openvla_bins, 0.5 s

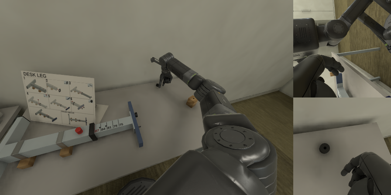R 116 -94 809, -23 86 45, 51 -29 81, 36, tips 15 12 124, 15 82 125, 7 43 74, -10 41 66, -21 39 60. L -445 392 161, 14 -4 99, -98 -18 13, 81, tips 15 2 124, 23 -94 125, 6 -95 125, -10 -41 66, -22 -40 59. Base. Head -37 42. Camera 579, 3 -71 -70

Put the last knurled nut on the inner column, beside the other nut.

114 91 179 175 125 86 96 128 128 128 128 128 128 128 128 128 128 128 128 128 128 128 128 128 128 128 128 128 217 128 128 128 128 128 128 128 128 128 128 128 128 128 128 128 128 128 128 128 128
